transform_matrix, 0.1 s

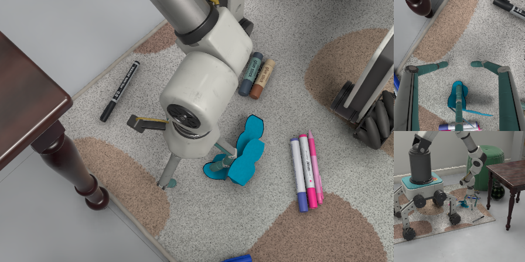R 461 -47 26, 5 -7 -100, -100 -5 -5, 73, tips 0 -40 200, 35 20 200, -42 23 199. Base. Camera 662 149 916, -27 -23 -93, -60 80 -2
matrix: 0.042 -0.998 0.054 0.461 -0.996 -0.046 -0.071 -0.047 0.074 -0.051 -0.996 0.026; gripper: 0.073; thumb: 0.000 -0.040 0.200; index: 0.035 0.020 0.200; middle: -0.042 0.023 0.199
base: 0.000 0.000 0.000

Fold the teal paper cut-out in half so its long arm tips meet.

matrix: 0.033 -0.998 0.052 0.459 -0.995 -0.038 -0.089 -0.049 0.091 -0.048 -0.995 0.025; gripper: 0.072; index: 0.034 0.020 0.200; middle: -0.036 0.028 0.201
